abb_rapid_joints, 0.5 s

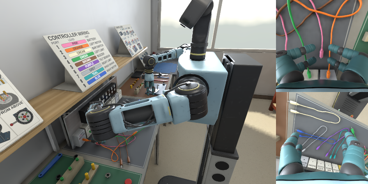R joints 49 92 -56 134 86 -84 -70, 335 -327 178, 0 0 -100, -39 92 0, 112, tips 19 -66 131, 19 66 131, -19 66 131, -19 -66 131. L joints 79 26 -104 81 83 -70 -32, 500 107 42, 0 0 -100, 0 100 0, 26, tips 19 21 109, 19 -21 109, -19 -21 109, -19 21 109. Torso joints 739. Base. Camera 99 666 660, 28 -85 -44, -96 -29 -4
T_ROB_R: MoveAbsJ [49.4,92.1,-55.8,134.3,86.4,-84.3,-70.3], vmax, fine, tool0;
T_ROB_R: g_MoveTo 111.7;
T_ROB_R: Set_thumb [18.6,-66.0,131.1];
T_ROB_R: Set_index [18.6,66.0,131.1];
T_ROB_R: Set_middle [-18.6,66.0,131.1];
T_ROB_R: Set_ring [-18.6,-66.0,131.1];
T_ROB_L: MoveAbsJ [78.8,26.3,-103.8,81.2,82.6,-70.0,-32.4], vmax, fine, tool0;
T_ROB_L: g_MoveTo 26.1;
T_ROB_L: Set_thumb [18.6,20.9,109.0];
T_ROB_L: Set_index [18.6,-21.4,108.7];
T_ROB_L: Set_middle [-18.6,-21.4,108.9];
T_ROB_L: Set_ring [-18.6,21.1,109.0];
Set_torso [739.0];
Set_base [0.0,0.0,0.0];

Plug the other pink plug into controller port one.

T_ROB_R: MoveAbsJ [49.4,92.1,-55.8,134.2,86.4,-84.3,-70.3], vmax, fine, tool0;
T_ROB_R: Set_thumb [18.6,-65.8,131.2];
T_ROB_R: Set_index [18.6,65.7,131.2];
T_ROB_R: Set_middle [-18.6,65.7,131.2];
T_ROB_R: Set_ring [-18.6,-65.7,131.2];
T_ROB_L: MoveAbsJ [76.5,25.6,-105.2,80.0,79.0,-66.2,-33.3], vmax, fine, tool0;
T_ROB_L: g_MoveTo 18.7;
T_ROB_L: Set_thumb [18.5,17.9,109.0];
T_ROB_L: Set_index [18.6,-18.5,108.7];
T_ROB_L: Set_middle [-18.6,-18.7,108.9];
T_ROB_L: Set_ring [-18.6,18.4,109.0];
Set_base [0.0,-0.1,0.0];
